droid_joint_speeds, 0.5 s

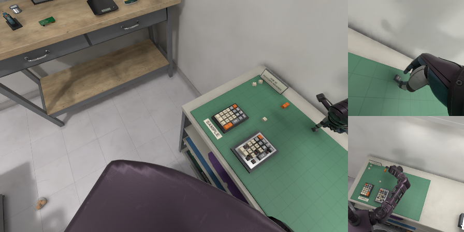R joints 83 51 -116 70 53 -57 99, 570 -417 49, 0 0 -100, 55 -84 0, 12, tips 13 22 104, 12 57 105, 5 36 62, -9 34 55, -18 33 50. Torso joints 736. Base. Camera 109 24 587, 42 20 -89, 42 -91 0

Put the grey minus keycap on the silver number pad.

[-0.12, -0.06, 0.01, -0.15, -0.03, 0.13, -0.02, 0.93, 0.000, 0.007, 0.000, 0.000, -0.010, 0.000, 0.000, 0.000, 0.000, 0.000, 0.000, 0.000, 0.000, 0.000, 0.000, 0.000, 0.000, 0.000, 0.000]
